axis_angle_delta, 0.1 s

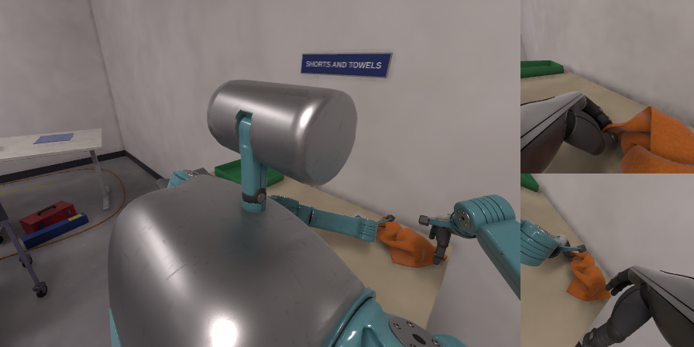R 585 -183 994, 8 3 -100, 94 33 8, 80, tips 15 0 125, 21 94 125, 4 94 126. L 731 49 841, 68 -20 -71, -35 -94 -7, 0, tips 16 -41 123, 20 -56 125, 4 -53 124. Base. Camera -110 -242 1438, 60 68 -42, 76 -65 2

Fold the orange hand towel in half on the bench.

right gripper: 7.6; thumb: 0.0 0.1 0.0; index: 0.0 -0.2 0.0; middle: 0.0 -0.1 0.0
left position: -0.1 0.6 0.5; rotation: 0.18 0.36 -0.91 2.7; thumb: 0.2 -2.4 -1.1; index: 0.0 1.8 -0.8; middle: 0.0 0.6 -0.3
base: 0.0 0.0 0.0
